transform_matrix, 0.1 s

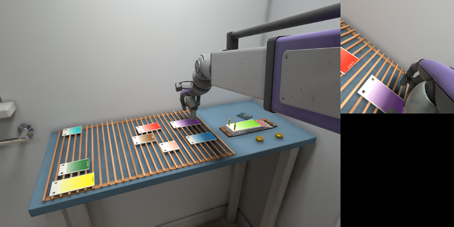R 812 -71 46, 0 0 -100, 100 -3 0, 25, tips 17 17 107, 17 78 105, 6 36 86, -8 31 78, -18 32 70. Base. Camera 192 208 396, 84 -29 -45, -33 -94 -1
matrix: 0.026 1.000 -0.004 0.812 1.000 -0.027 -0.001 -0.071 -0.001 -0.004 -1.000 0.046; gripper: 0.025; thumb: 0.017 0.017 0.107; index: 0.017 0.078 0.105; middle: 0.006 0.036 0.086; ring: -0.008 0.031 0.078; little: -0.018 0.032 0.070
base: 0.000 0.000 0.000

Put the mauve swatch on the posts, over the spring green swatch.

matrix: 0.025 1.000 -0.001 0.818 1.000 -0.025 0.003 -0.060 0.003 -0.001 -1.000 0.026; index: 0.017 0.079 0.105; ring: -0.008 0.032 0.077; little: -0.018 0.033 0.070
